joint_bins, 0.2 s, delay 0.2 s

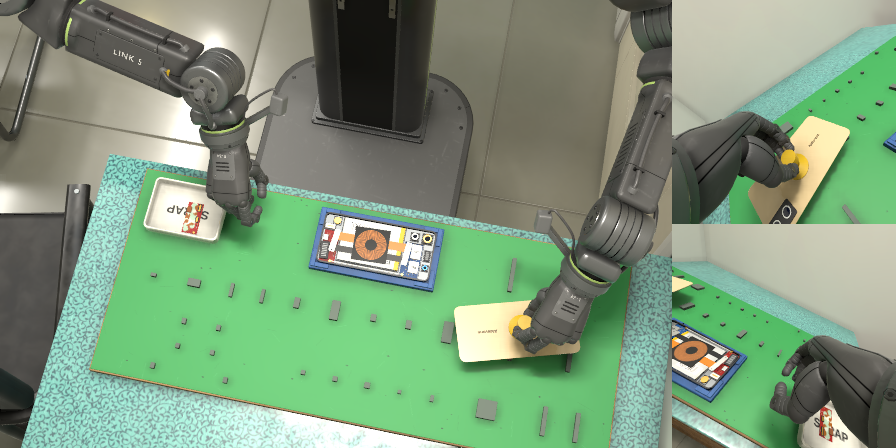R joints 41 44 -84 123 8 -64 96, 402 -50 88, 0 34 -94, 100 0 0, 4, tips 15 28 90, 15 51 91, 5 37 62, -8 34 56, -18 33 50. L joints 4 49 -11 95 62 -51 5, 492 334 85, -3 -27 -96, -99 12 0, 13, tips 13 -26 104, 20 -51 105, 5 -51 105, -8 -34 48, -18 -35 43. Torso joints 898. Base. Camera 871 204 1462, -32 -10 -94, -22 98 -3

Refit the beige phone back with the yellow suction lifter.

128 128 128 128 128 128 128 13 128 128 128 128 128 128 128 128 128 128 128 128 128 128 128 127 120 117 145 112 121 139 0 128 128 128 128 129 127 128 128 128 127 127 127 128 128 128 128 128 128 128
